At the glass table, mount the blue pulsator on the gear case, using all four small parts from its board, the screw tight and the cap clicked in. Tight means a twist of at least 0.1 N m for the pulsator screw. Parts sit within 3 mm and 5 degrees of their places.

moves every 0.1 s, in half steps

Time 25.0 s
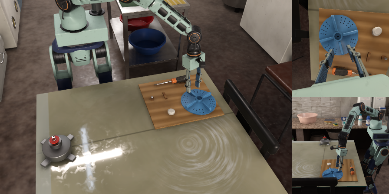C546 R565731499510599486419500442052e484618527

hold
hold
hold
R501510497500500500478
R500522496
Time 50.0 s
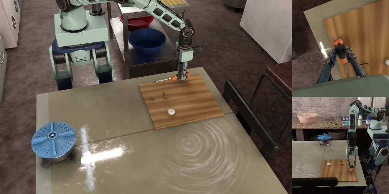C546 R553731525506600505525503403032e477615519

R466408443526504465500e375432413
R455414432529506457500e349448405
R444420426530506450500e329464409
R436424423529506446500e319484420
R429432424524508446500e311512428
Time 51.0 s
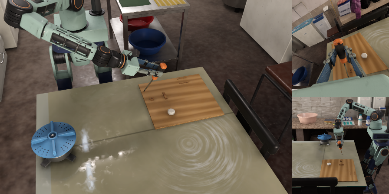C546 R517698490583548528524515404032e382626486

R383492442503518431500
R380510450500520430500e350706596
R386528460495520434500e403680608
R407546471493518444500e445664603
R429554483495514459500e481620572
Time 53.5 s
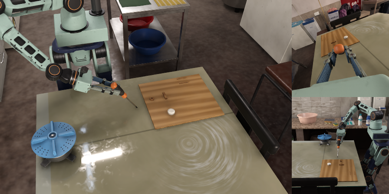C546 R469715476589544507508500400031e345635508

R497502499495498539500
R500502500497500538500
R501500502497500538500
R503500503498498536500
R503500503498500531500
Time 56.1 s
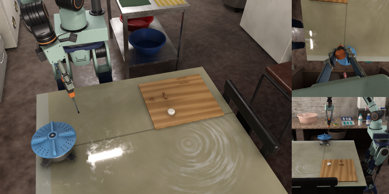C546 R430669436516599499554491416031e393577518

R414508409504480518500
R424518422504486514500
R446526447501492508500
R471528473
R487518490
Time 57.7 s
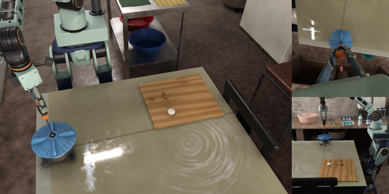C546 R409676413505600503564499423031e392598497

R500514500
R500512500
R500508500
R500504500
hold
hold
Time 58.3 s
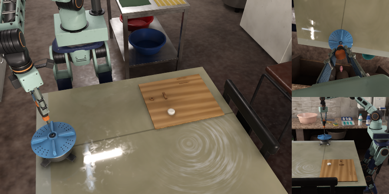C546 R410678413505600503564499423031e392598497

R500506500500526500500
R500508500500554500500
R502510499502580499500
R501510497503600501500
R503510497503608501500
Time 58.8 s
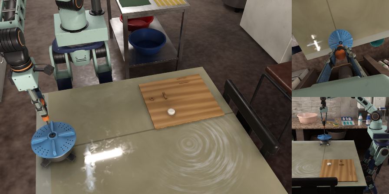C546 R409678413506600500513499401031e394595499

R501510497503610501500
R501510497502612499500
R501510497500612500500
R502510499500612500500
R501508497502610499500e526494504
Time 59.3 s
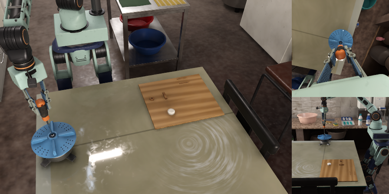C546 R409678413503600495422499438031e401590502

R501508497502612499500e524498500
R499510498502612499500
R500510500500610500500
R500510500500610500500
R500510500500610500500
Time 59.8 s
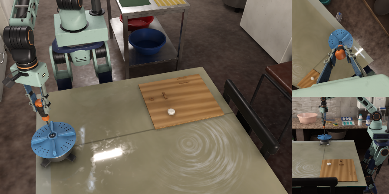C546 R409678413498600495406500535031e408589502

R500510500500612500500
R500510500500612500500
R500510500500610500500
R500510500501612502500
R502510499501612502500
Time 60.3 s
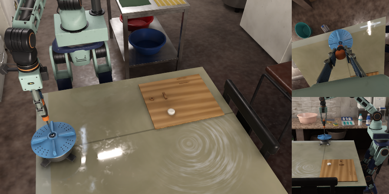C546 R409678413495600500483499598031e416592499

R500510500501610502500
R501510502500604500500
R501510502500564500500
R502510499501524502500
hold
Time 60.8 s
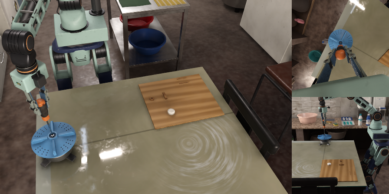C546 R409678413496600503550499587031e419596497

hold
R500500500
R500492500500492500500
R500490500498452501500
R497492499498408501500
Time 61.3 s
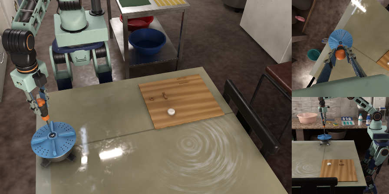C546 R409677413495600503545499589031e419594498

R499496498500388500500
R499498498500386500500
R500500500500384500500
R500498500500382500500
R501500497500384500500
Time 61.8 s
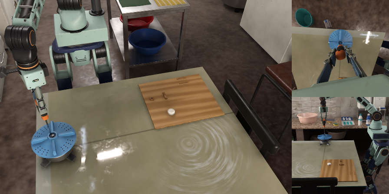C546 R408677413495600497435499576031e413590501

R501498497499386498500e462490508
R501498497499384498500
R500498500500384500500
R500502500500382500500
R502500499498384501500
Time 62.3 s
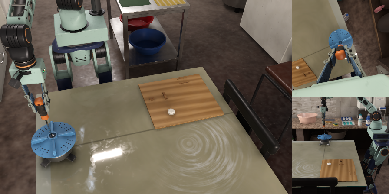C546 R409677412501600494403499478031e404589502

R500500500497386499500
R501500502500382500500
R501500502500382500500
R502498499500384500500
R501498502498384501500
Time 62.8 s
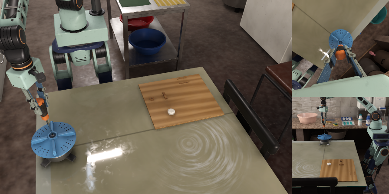C546 R409677413506600498475500403031e396593500

R501500502497384499500
R499500503500384500500
R498500501500386500500
R500500500498384501500
R500500500497392499500e486520489
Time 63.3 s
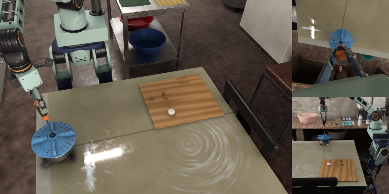C546 R409677413505600504566500425031e392598497

R501500502500430500500
R498502501500474500500
hold
R500498500
hold
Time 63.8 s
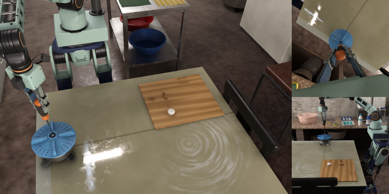C546 R409677413503600505591499459031e391600496

hold
R501500502
R503502501
R503508501
R501516502
R498512501500510500500
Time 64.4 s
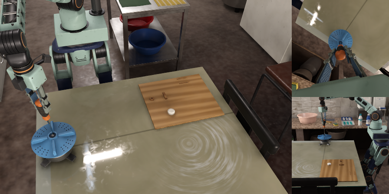C546 R410678413503600505591499459031e391600496

R500512500502526499500
R499512498503560501500
R502512499503594501500
R502512499503612501500
R502512499503614501500
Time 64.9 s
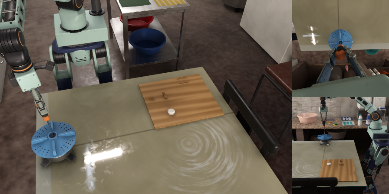C546 R410678413506600502549499413031e393597498

R501512497503616501500
R502512499502614499500
R501512497502618499500
R502512499502616499500
R502512499502616499500
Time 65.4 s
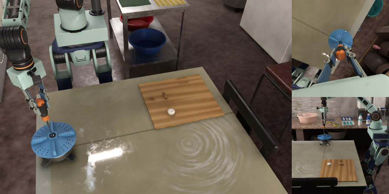C546 R409678413504600495437499423031e398591501

R502512499502616499500
R501512497502614499500
R502512499502616499500e526498500
R502514499502616499500
R500514500501616497500
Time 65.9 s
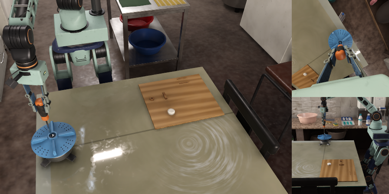C546 R409678413498600494402499519031e407589502

R500514500500614500500
R503514501500614500500
R503514501500616500500
R500514500500616500500
R502514499502618499500
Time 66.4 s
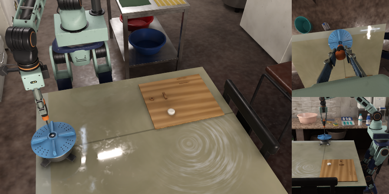C546 R409677413494600499469499595031e415591500

R502514499500614500500
R503514501500616500500
R503514501500608500500
R502514499501568502500
R502514499501524502500
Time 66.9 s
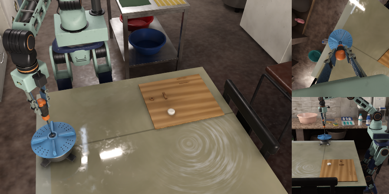C546 R409677413495600504550499587031e419596497

R500514500
hold
R500512500
R500502500
R500490500500492500500
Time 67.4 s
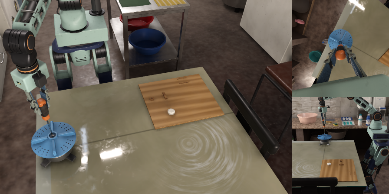C546 R409677413495600504550499587031e419595497

R500488500500452500500
R500492500500408500500
R499498498498388501500
R498498496498386501500
R499498498500384500500
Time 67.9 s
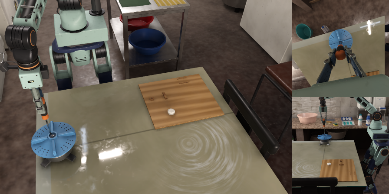C546 R409676413494600498464500593031e416591500

R499500498500384500500
R499500498499384498500
R500498500500384500500
R500498500500384500500
R502500499500384500500e460498502
